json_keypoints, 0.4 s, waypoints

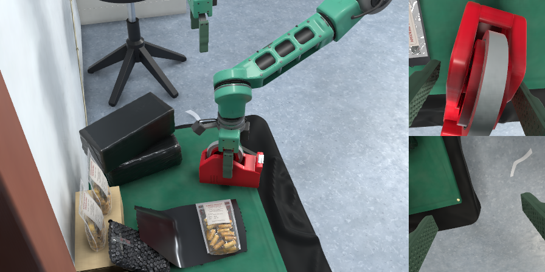R 327 38 265, 0 0 -100, 0 -100 0, 104. L 313 327 71, 0 0 -100, -34 -94 0, 85. Base. Camera 550 1137 1005, -15 -69 -71, -98 21 -1
{"right": {"points": [327.4, 37.5, 384.8, 327.4, 99.5, 264.8, 327.5, -24.5, 264.8]}, "left": {"points": [312.5, 326.7, 190.5, 294.9, 277.5, 70.4, 330.2, 376.4, 70.6]}, "base": [0.0, 0.0, 0.000]}

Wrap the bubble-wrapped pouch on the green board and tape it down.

{"left": {"points": [312.3, 326.6, 190.7, 301.7, 296.3, 70.6, 323.5, 357.5, 70.8]}}
